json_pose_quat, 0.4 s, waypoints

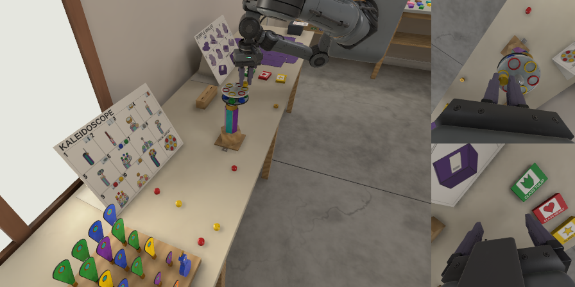R 479 -204 93, 16 -10 -98, -56 -83 -1, 94. L 355 264 273, 0 0 -100, 87 49 0, 20. Base. Camera 106 1159 778, 29 -68 -67, -92 -38 -1
{"right": {"position": [0.479, -0.204, 0.093], "rotation": [0.023, 0.952, -0.293, 0.090], "gripper": 0.094}, "left": {"position": [0.355, 0.264, 0.273], "rotation": [0.000, 0.503, 0.864, -0.002], "gripper": 0.020}, "base": [0.000, 0.000, 0.000]}

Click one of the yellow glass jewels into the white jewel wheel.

{"left": {"position": [0.354, 0.264, 0.255], "rotation": [-0.001, 0.508, 0.862, -0.001], "gripper": 0.000}}
